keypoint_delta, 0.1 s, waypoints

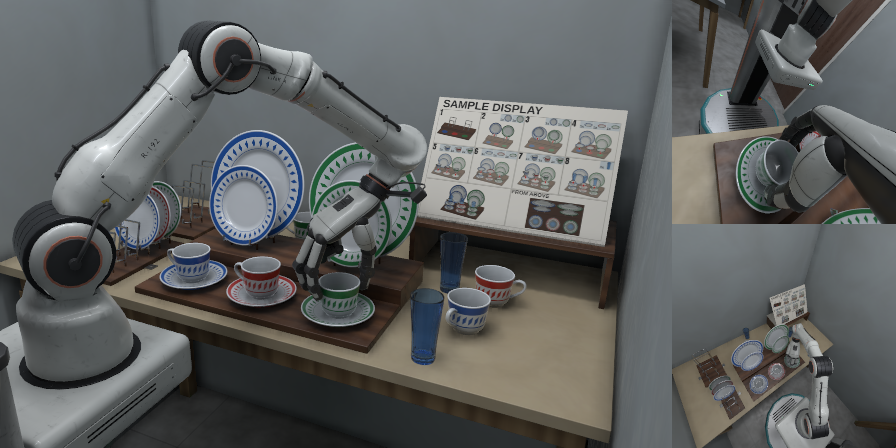R 11 524 1051, 1 100 0, -94 0 -33, 77, tips 21 16 177, 34 115 178, 9 115 178, -15 60 80, -31 59 72. Base. Camera 1367, 0 35 94, 100 -1 0

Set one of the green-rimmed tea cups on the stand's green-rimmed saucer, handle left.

R501499501516501507481500491t500491500i500510500m500511500r501497506l500498505 B500500500
